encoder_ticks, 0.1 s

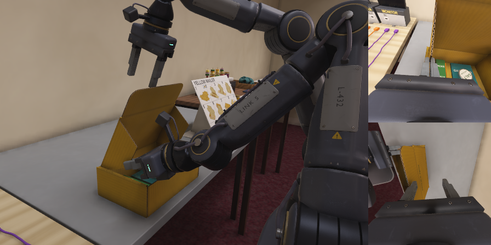R joints -46 39 -12 47 -19 91 -55, 527 21 320, 31 1 -95, 95 -4 31, 66. L joints -85 53 -76 136 -4 -31 38, 487 115 118, 92 0 -39, 0 -100 2, 2. Torso joints 374. Base. Camera 108 554 396, 46 -84 -28, -87 -49 5
1526,2486,1914,2588,1832,3080,1420,66,1083,2648,1179,3597,2001,1694,2476,2,374,0,0,2048

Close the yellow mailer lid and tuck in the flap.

1518,2478,1920,2642,1829,3053,1425,66,1082,2654,1179,3597,2006,1692,2477,0,374,0,0,2048
